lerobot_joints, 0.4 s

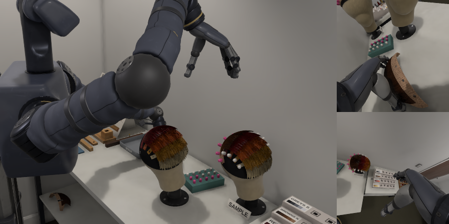R joints 130 40 -84 100 94 -97 60, 487 -148 618, 0 0 -100, 100 0 0, 96, tips 15 -12 123, 21 106 124, 4 106 125, -13 107 122, -28 104 102. L joints 30 47 -24 47 92 -75 -85, 504 464 33, -9 -4 -100, -52 85 1, 96, tips 15 24 117, 22 -121 116, 4 -118 118, -12 -112 119, -27 -107 101. Torso joints 755. Base. Camera 189 -1001 849, 20 91 -36, 98 -21 3
{"right_j1.pos": 130.2, "right_j2.pos": 39.7, "right_j3.pos": -84.1, "right_j4.pos": 99.7, "right_j5.pos": 93.8, "right_j6.pos": -97.5, "right_j7.pos": 60.5, "right_grip.pos": 100, "right_thumb_x.pos": 14.9, "right_thumb_y.pos": -12.0, "right_thumb_z.pos": 123.1, "right_index_x.pos": 21.1, "right_index_y.pos": 105.6, "right_index_z.pos": 124.2, "right_middle_x.pos": 3.9, "right_middle_y.pos": 106.3, "right_middle_z.pos": 125.3, "right_ring_x.pos": -12.5, "right_ring_y.pos": 106.7, "right_ring_z.pos": 121.6, "right_little_x.pos": -28.1, "right_little_y.pos": 104.4, "right_little_z.pos": 102.2, "left_j1.pos": 30.2, "left_j2.pos": 47.3, "left_j3.pos": -23.8, "left_j4.pos": 47.1, "left_j5.pos": 92.2, "left_j6.pos": -74.9, "left_j7.pos": -85.0, "left_grip.pos": 100, "left_thumb_x.pos": 15.3, "left_thumb_y.pos": 23.5, "left_thumb_z.pos": 116.6, "left_index_x.pos": 21.7, "left_index_y.pos": -120.8, "left_index_z.pos": 115.6, "left_middle_x.pos": 4.2, "left_middle_y.pos": -118.4, "left_middle_z.pos": 117.9, "left_ring_x.pos": -12.4, "left_ring_y.pos": -112.1, "left_ring_z.pos": 118.7, "left_little_x.pos": -27.1, "left_little_y.pos": -106.5, "left_little_z.pos": 100.7, "t1.pos": 755.0, "forward.pos": 0.0, "left.pos": 0.0, "turn_left.pos": 0.0}

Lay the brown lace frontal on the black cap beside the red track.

{"right_j1.pos": 130.2, "right_j2.pos": 39.7, "right_j3.pos": -84.1, "right_j4.pos": 99.7, "right_j5.pos": 93.8, "right_j6.pos": -97.5, "right_j7.pos": 60.5, "right_grip.pos": 100, "right_thumb_x.pos": 14.9, "right_thumb_y.pos": -12.0, "right_thumb_z.pos": 123.1, "right_index_x.pos": 21.1, "right_index_y.pos": 105.6, "right_index_z.pos": 124.3, "right_middle_x.pos": 3.9, "right_middle_y.pos": 106.3, "right_middle_z.pos": 125.3, "right_ring_x.pos": -12.6, "right_ring_y.pos": 106.7, "right_ring_z.pos": 121.6, "right_little_x.pos": -28.2, "right_little_y.pos": 104.3, "right_little_z.pos": 102.2, "left_j1.pos": 29.7, "left_j2.pos": 48.2, "left_j3.pos": -23.5, "left_j4.pos": 49.1, "left_j5.pos": 92.4, "left_j6.pos": -75.3, "left_j7.pos": -83.5, "left_grip.pos": 100, "left_thumb_x.pos": 13.5, "left_thumb_y.pos": 21.4, "left_thumb_z.pos": 117.1, "left_index_x.pos": 20.5, "left_index_y.pos": -108.2, "left_index_z.pos": 121.1, "left_middle_x.pos": 4.9, "left_middle_y.pos": -113.6, "left_middle_z.pos": 119.5, "left_ring_x.pos": -12.5, "left_ring_y.pos": -112.9, "left_ring_z.pos": 118.5, "left_little_x.pos": -27.8, "left_little_y.pos": -109.5, "left_little_z.pos": 98.4, "t1.pos": 755.0, "forward.pos": 0.0, "left.pos": 0.0, "turn_left.pos": 0.0}
